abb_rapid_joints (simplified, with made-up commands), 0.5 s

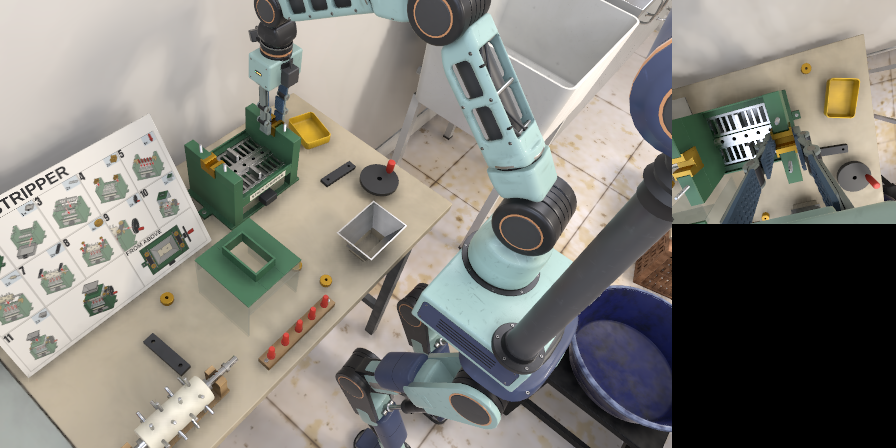R joints -4 40 -2 82 2 59 1, 599 23 914, -1 1 -100, 0 -100 -1, 30. Torso joints 319. Base. Camera -7 683 1749, 31 -52 -80, -75 -64 13
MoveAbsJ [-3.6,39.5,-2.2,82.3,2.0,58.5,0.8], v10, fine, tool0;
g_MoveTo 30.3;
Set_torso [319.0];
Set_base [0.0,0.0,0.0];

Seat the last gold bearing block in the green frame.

MoveAbsJ [-3.6,40.4,-2.1,82.6,2.1,57.3,0.8], v20, fine, tool0;
g_MoveTo 0.0;
Set_base [-0.2,0.1,0.0];
